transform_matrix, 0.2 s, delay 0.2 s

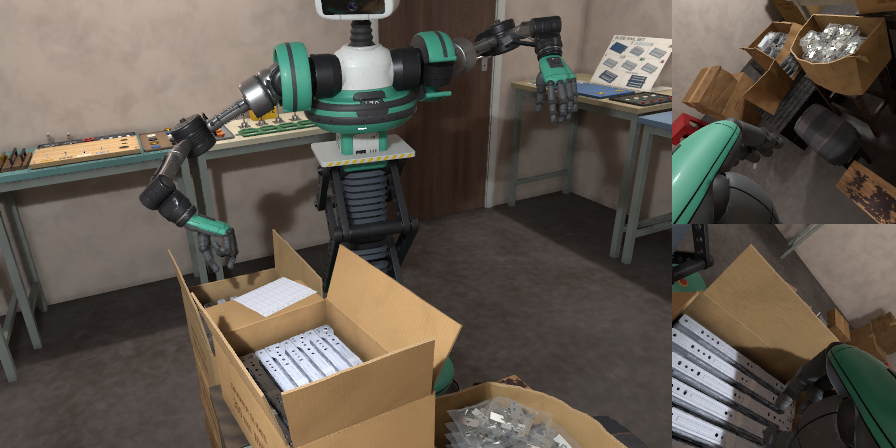R 395 -445 897, 22 7 -97, -9 99 5, 8, tips 15 30 125, 16 63 125, 6 44 74, -10 40 66, -21 39 60. L 320 398 1155, -1 0 -100, -99 17 1, 96, tips 15 12 123, 21 -106 124, 4 -106 125, -13 -107 122, -28 -104 102. Base. Camera 1573 -393 1483, -90 17 -40, 21 98 -5
right matrix: -0.970 -0.091 0.224 0.395 -0.078 0.995 0.066 -0.445 -0.228 0.047 -0.972 0.897; gripper: 0.008; thumb: 0.015 0.030 0.125; index: 0.016 0.063 0.125; middle: 0.006 0.044 0.074; ring: -0.010 0.040 0.066; little: -0.021 0.039 0.060
left matrix: -0.172 -0.985 -0.007 0.320 -0.985 0.172 0.001 0.398 0.001 0.007 -1.000 1.155; gripper: 0.096; thumb: 0.015 0.012 0.123; index: 0.021 -0.106 0.124; middle: 0.004 -0.106 0.125; ring: -0.013 -0.107 0.122; little: -0.028 -0.104 0.102
base: 0.000 0.000 0.000

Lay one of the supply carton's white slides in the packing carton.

right matrix: -0.959 -0.205 0.194 0.413 -0.189 0.977 0.101 -0.382 -0.210 0.060 -0.976 0.825; thumb: 0.015 0.029 0.124; index: 0.015 0.063 0.125
left matrix: -0.172 -0.985 -0.009 0.320 -0.985 0.172 0.000 0.398 0.002 0.008 -1.000 1.155
